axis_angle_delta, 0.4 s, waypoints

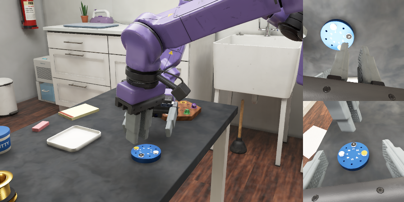R 571 -124 55, 45 80 -39, 87 -50 -1, 94. L 608 -63 71, 8 -14 -99, 86 50 0, 20. Camera 725 498 348, -24 -91 -33, -96 26 -1

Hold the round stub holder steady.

right position: 0.1 0.3 -0.5; rotation: 0.32 -0.58 -0.75 0.3
left position: 0.0 -0.3 -0.3; rotation: -0.93 0.01 -0.37 0.1
